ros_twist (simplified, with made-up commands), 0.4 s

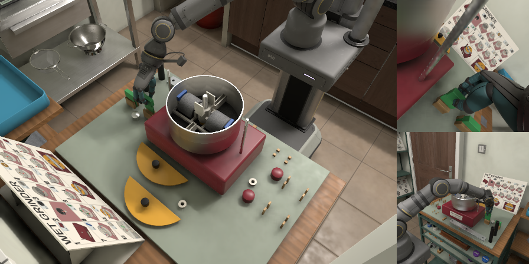R 641 -204 104, 0 0 -100, 100 -1 0, 10, tips 13 26 104, 20 49 105, 6 49 106. Base. Camera 1038 337 828, -45 -38 -81, -65 76 0

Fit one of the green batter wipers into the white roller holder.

twist: {linear: {x: 0.000, y: 0.000, z: 0.006}, angular: {x: 0.00, y: 0.00, z: 0.00}}
gripper: {position: 0.000}
thumb: {thumb_x: 0.000, thumb_y: 0.000, thumb_z: 0.000}
index: {index_x: 0.000, index_y: 0.000, index_z: 0.000}
middle: {middle_x: 0.000, middle_y: 0.000, middle_z: 0.000}
cmd_vel: {linear: {x: 0.000, y: 0.000}, angular: {z: 0.000}}
